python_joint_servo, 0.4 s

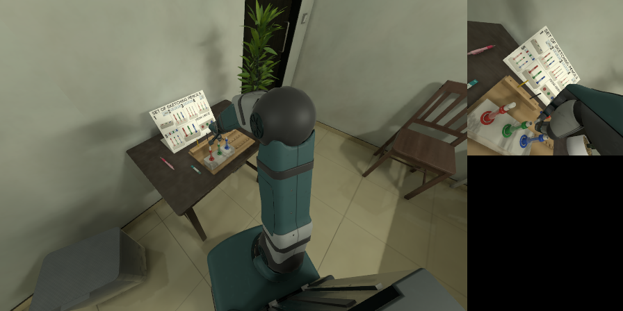R joints -2 16 116 5 -18, 612 26 175, 14 -18 -97, 95 29 8, 0, tips 15 38 124, 17 56 125, 6 45 63. Torso joints 529. Base. Camera 14 148 728, 62 -21 -75, -32 -95 0
arm.servo_j([-0.041, 0.275, 2.021, 0.087, -0.321])
arm.gripper.move(0.000)
arm.move_thumb(0.015, 0.038, 0.124)
arm.move_index(0.017, 0.056, 0.125)
arm.move_middle(0.006, 0.045, 0.063)
torso.move(0.529)
base.move(0.000, 0.000, 0.000)

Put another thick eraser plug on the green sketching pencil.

arm.servo_j([-0.043, 0.279, 2.020, 0.088, -0.317])
arm.move_thumb(0.016, 0.043, 0.122)
arm.move_index(0.017, 0.051, 0.124)
arm.move_middle(0.006, 0.044, 0.065)
